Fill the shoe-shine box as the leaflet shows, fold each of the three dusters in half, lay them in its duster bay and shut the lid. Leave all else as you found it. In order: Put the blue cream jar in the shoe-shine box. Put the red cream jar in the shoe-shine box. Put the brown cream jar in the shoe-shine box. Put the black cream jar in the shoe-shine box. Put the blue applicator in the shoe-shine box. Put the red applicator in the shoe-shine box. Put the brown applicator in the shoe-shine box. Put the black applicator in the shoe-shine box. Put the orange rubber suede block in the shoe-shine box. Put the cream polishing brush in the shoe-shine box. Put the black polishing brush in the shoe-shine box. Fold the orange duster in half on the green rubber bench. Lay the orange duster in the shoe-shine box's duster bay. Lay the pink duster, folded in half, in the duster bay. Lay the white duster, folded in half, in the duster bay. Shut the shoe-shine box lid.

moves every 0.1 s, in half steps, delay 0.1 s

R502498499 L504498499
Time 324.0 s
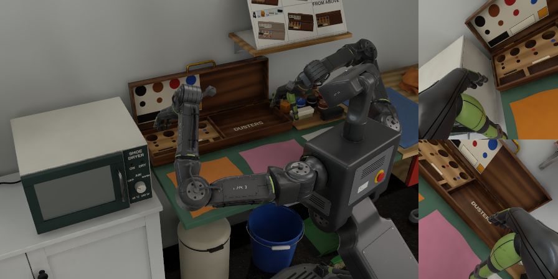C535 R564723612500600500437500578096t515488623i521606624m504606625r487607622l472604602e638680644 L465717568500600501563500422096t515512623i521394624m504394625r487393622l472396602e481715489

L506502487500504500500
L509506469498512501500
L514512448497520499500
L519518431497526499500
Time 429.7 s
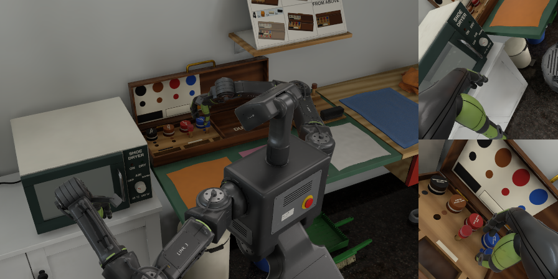C535 R488741630492599510439487578040t515520624i524574626m506574626r490540566l478539559e579713626 L415736478499600492488492401096t515512623i521394624m504394625r487393622l472396602e456718410

R593496537508516505500
R590498541505516502500
R589500543503516501500
R590502545500516500500
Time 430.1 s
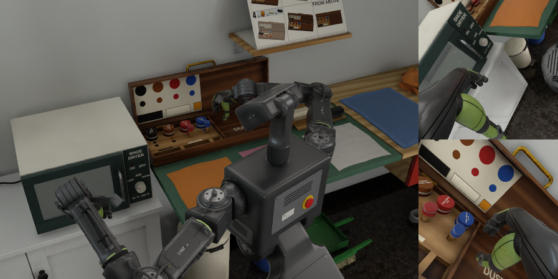C535 R510740639489598519452478585040t515520624i524574626m506574626r490540566l478539559e603716624 L415736478499600492488492401096t515512623i521394624m504394625r487393622l472396602e456718410

R591500547500516500500
R590500545502516499500
R590500545502516499500
R590500545500516500500
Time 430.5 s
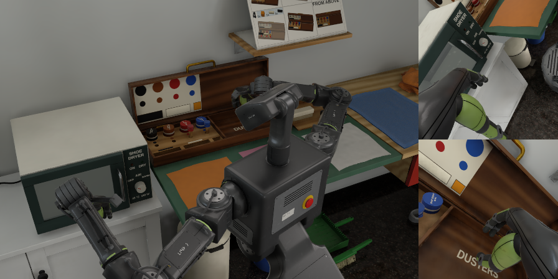C535 R527740648491597521461478589040t515520624i524574626m506574626r490540566l478539559e616717619 L416736478499600492488492401096t515512623i521394624m504394625r487393622l472396602e456718410

R590500545500516500500
R590500545502516499500
R590500545502514499500
R590500545502514499500
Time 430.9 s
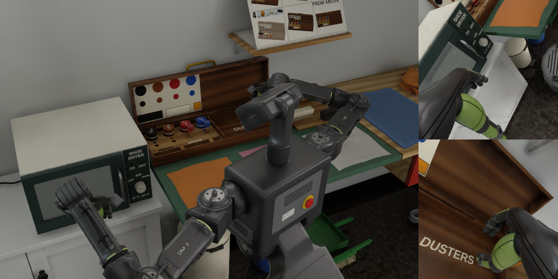C535 R549740658494597522473477593040t515520624i524574626m506574626r490540566l478539559e633719608 L416736478499600492488492401096t515512623i521394624m504394625r487393622l472396602e456718410

R588502546500516500500
R586502546501518502500
R583500554502518499500
R578500560502518499500
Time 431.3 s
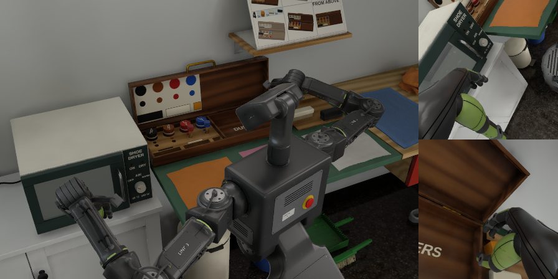C535 R566740667496597523483476596040t515520624i524574626m506574626r490540566l478539559e639719601 L416736478499600492488492401096t515512623i521394624m504394625r487393622l472396602e456718410

R574500564500520500500
R572500567500522500500
R571500569502522499500
R573500569501522497500
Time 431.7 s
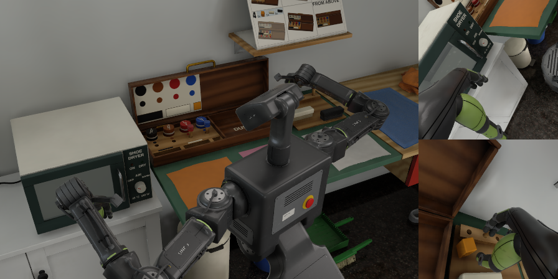C535 R584740682499597524499476597040t515520624i524574626m506574626r490540566l478539559e642719599 L416736478499600492488492401096t515512623i521394624m504394625r487393622l472396602e456718410

R572500567499522498500
R571500567500522500500
R571500567502520499500
R570500565502520499500
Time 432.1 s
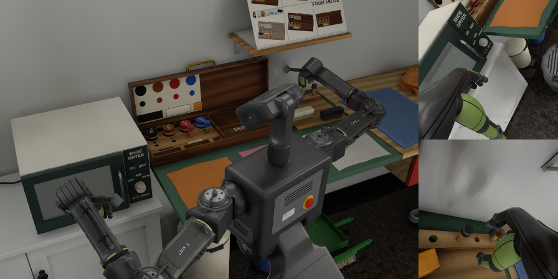C535 R598740694503597523513477596040t515520624i524574626m506574626r490540566l478539559e639720601 L416736478499600492488492401096t515512623i521394624m504394625r487393622l472396602e456718410

R564500561500520500500
R554504557496518500500e466492530 Le501500502
R533510547490510502500
R513514536484504504500
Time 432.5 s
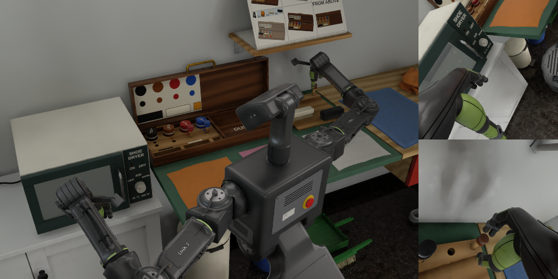C535 R613741707506598521526478594040t515520624i524574626m506574626r490540566l478539559e634719607 L416736478499600492488492401096t515512623i521394624m504394625r487393622l472396602e456718410

R504520522479502506500
R500518511477500507500
R498514505482500505500
R499510503489500504500
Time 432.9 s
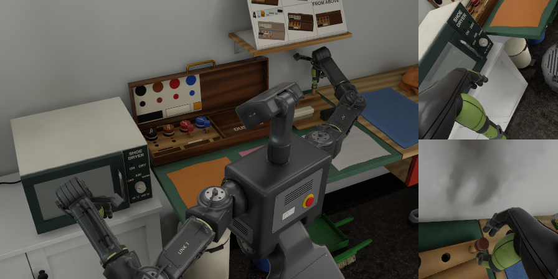C535 R615745712501600506529494596040t515520624i524574626m506574626r490540566l478539559e624718614 L416736478499600492488491401096t515512623i521394624m504394625r487393622l472396602e456718410

R498504501494500502500
hold
hold
hold
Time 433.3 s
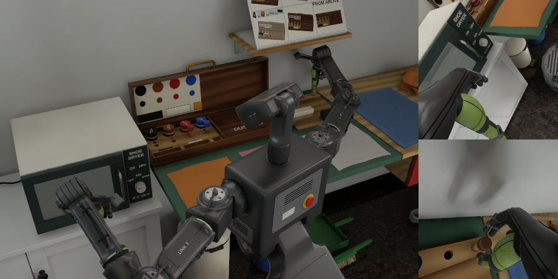C535 R614747712499600501529500596040t515520624i524574626m506574626r490540566l478539559e621717616 L416736478499600492488491401096t515512623i521394624m504394625r487393622l472396602e456718410

hold
hold
R497500499
R496500500
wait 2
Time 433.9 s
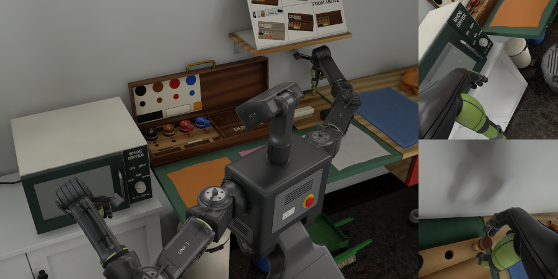C535 R614747712499600501528499596040t515520624i524574626m506574626r490540566l478539559e621718616 L416736478499600492488491401096t515512623i521394624m504394625r487393622l472396602e456718410

hold
Rt500505500i500494500m500494500
hold
Rt500505500i500494500m500494500
Rt500504500i500494500m500494500
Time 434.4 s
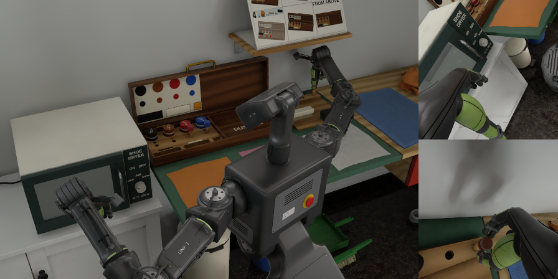C535 R614747712499600501529499596031t515524624i524569626m506569626r490540566l478539559e621718616 L416736478499600492488491401096t515512623i521394624m504394625r487393622l472396602e456718410

Rt500504500i500494500m500494500
Rt500504500i500494500m500494500
Rt500505500i500494500m500494500
Rt499500500i500494500m500498499
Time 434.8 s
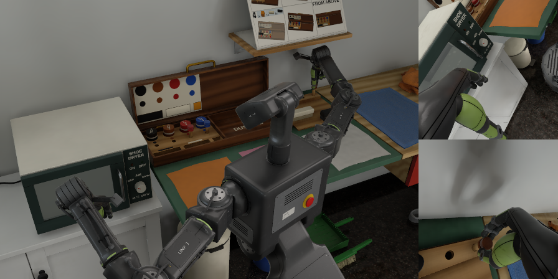C535 R614747712499600501529499596020t515528625i524562626m506562626r490540566l478539559e621718616 L416736478499600492488492401096t515512623i521394624m504394625r487393622l472396602e456718410

Ri500494500
Rt500506499i499498499m500496499
Rt501513497i499498498m500494498r500500498l501500499
Rt502515496i499497498m500494498r500500497l501500497
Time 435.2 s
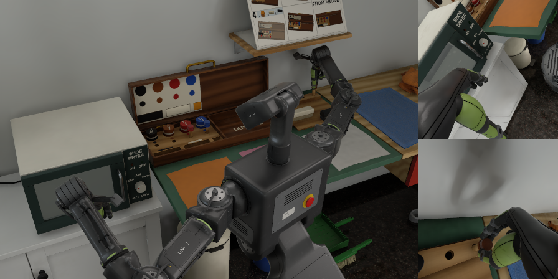C535 R614747712499600501529499596017t515528625i524559626m507561626r490540566l479539559e621718616 L416736478499600492488492401096t515512623i521394624m504394625r487393622l472396602e456718410

Rt502513497
Ri499495498m499493497r500500497l501500497
Ri499494498r500500497
Rl500500498
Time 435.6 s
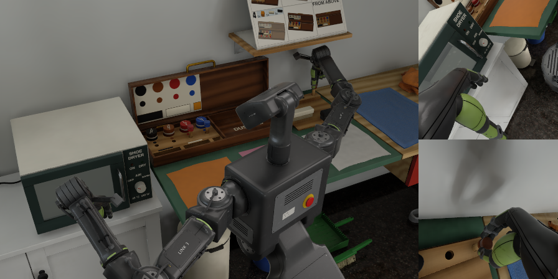C535 R614747712499600501529499596016t516529625i524559625m506561626r490540562l479539555e621718616 L416736478499600492488491401096t515512623i521394624m504394625r487393622l472396602e456718410

Rr500500497l500500498
R499496498l500500498
R499492498502500499500r500501497l500501498
R499488496506500498500t500513496l500501498
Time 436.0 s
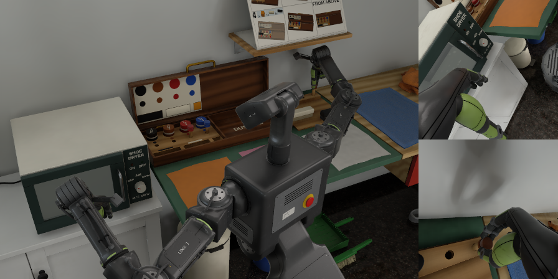C535 R614747712500600501529499596016t516529625i524559625m506561626r490540559l479539553e621718616 L416736478499600492488491401096t515512623i521394624m504394625r487393622l472396602e456718410

R498486494509500496500
R496484491511500496500r500501499l500501499
R496484489514498497500
R496486489516498496500
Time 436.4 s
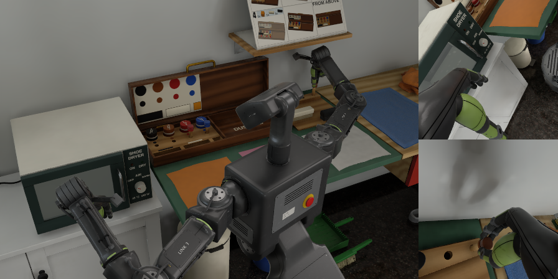C535 R614744711502600508528492596016t516529624i524559625m506561626r490541557l478541552e625718613 L416736478499600492488491401096t515512623i521394624m504394625r487393622l472396602e456718410

R495486487514500497500t500512497r499501499l500501499
R494484485514500497500
R496484484516498496500
R499482479519496495500
